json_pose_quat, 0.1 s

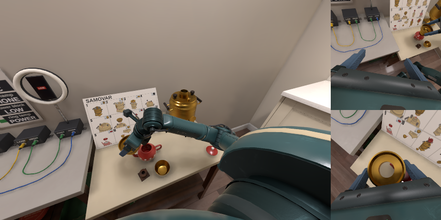R 441 -85 172, 45 36 -82, 61 -79 -1, 95. L 389 353 316, 53 -48 -69, -67 -74 0, 110. Base. Camera 103 -48 570, 68 -44 -58, -55 -84 0
{"right": {"position": [0.441, -0.085, 0.172], "rotation": [0.101, -0.903, -0.306, -0.284], "gripper": 0.095}, "left": {"position": [0.389, 0.353, 0.316], "rotation": [0.140, 0.859, -0.331, 0.365], "gripper": 0.110}, "base": [0.000, 0.000, 0.000]}

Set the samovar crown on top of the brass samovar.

{"right": {"position": [0.454, -0.130, 0.201], "rotation": [0.087, -0.917, -0.262, -0.289], "gripper": 0.092}}
